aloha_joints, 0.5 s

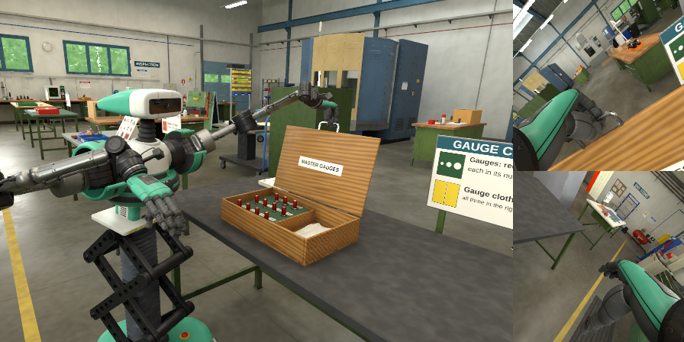R joints 110 93 -77 135 -108 76 -131, 442 -314 245, 17 -2 -98, 98 -9 17, 96, tips 15 -12 123, 21 106 124, 4 106 125, -13 107 121, -28 104 102. L joints 136 50 -104 62 46 -94 64, 598 543 429, 15 36 -92, -36 -85 -39, 0, tips 15 -42 123, 20 -51 124, 4 -47 123, -13 -50 122, -28 -56 109. Torso joints 227. Base. Camera 978 -843 573, -46 85 -25, 88 48 3
[2.374, 0.869, -1.822, 1.085, 0.802, -1.637, 1.118, 0.00, 0.015, -0.042, 0.123, 0.020, -0.051, 0.124, 0.004, -0.047, 0.123, -0.013, -0.050, 0.122, -0.028, -0.056, 0.109, 1.911, 1.627, -1.342, 2.357, -1.882, 1.318, -2.295, 1.00, 0.015, -0.012, 0.123, 0.021, 0.106, 0.124, 0.004, 0.106, 0.125, -0.013, 0.107, 0.121, -0.028, 0.104, 0.102, 0.227, 0.000, 0.000, 0.000]

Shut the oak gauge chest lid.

[2.385, 0.881, -1.817, 1.135, 0.792, -1.664, 1.141, 0.00, 0.018, -0.068, 0.110, 0.020, -0.039, 0.119, 0.005, -0.042, 0.121, -0.012, -0.046, 0.120, -0.027, -0.054, 0.108, 1.911, 1.632, -1.342, 2.359, -1.881, 1.316, -2.296, 1.00, 0.015, -0.013, 0.123, 0.021, 0.106, 0.125, 0.004, 0.105, 0.125, -0.012, 0.107, 0.121, -0.028, 0.104, 0.102, 0.227, 0.000, 0.000, 0.000]
